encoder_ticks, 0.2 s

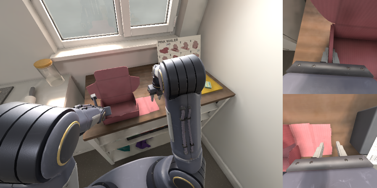R joints -38 36 -58 97 13 58 -20, 467 -264 803, 1 1 -100, 1 -100 -1, 41. L joints -67 41 -53 122 -8 3 30, 478 85 785, 60 -1 -80, -2 -100 0, 9. Torso joints 342. Base. Head -18 47. Camera 45 -25 1356, 65 -21 -73, -31 -95 0
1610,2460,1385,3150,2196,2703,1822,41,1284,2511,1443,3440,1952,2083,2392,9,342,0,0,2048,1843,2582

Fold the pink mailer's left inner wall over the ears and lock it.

1610,2466,1379,3146,2197,2705,1837,41,1295,2540,1449,3454,1959,2035,2400,7,341,0,0,2048,1845,2582
